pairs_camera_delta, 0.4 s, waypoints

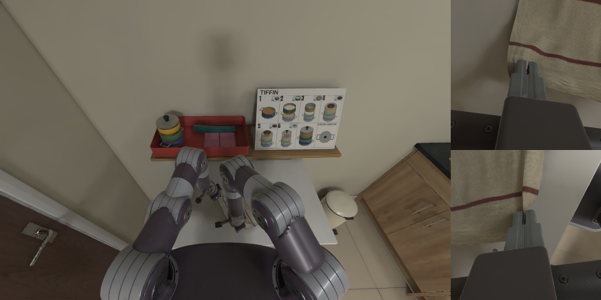R 58 392 880, 6 58 82, 46 71 -53, 2. L -44 263 999, 25 43 87, 47 73 -49, 1. Base. Head 0 48. Camera 1010, 0 -67 -74

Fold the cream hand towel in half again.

R: position x=+35 y=-46 z=-42 rotation rx=+0.4 ry=-7.2 rz=-4.8 grip=-2 | L: position x=+10 y=-35 z=-53 rotation rx=+0.9 ry=-5.0 rz=-6.4 grip=-1 | base forward=+0 left=-1 turn_left=+0.0
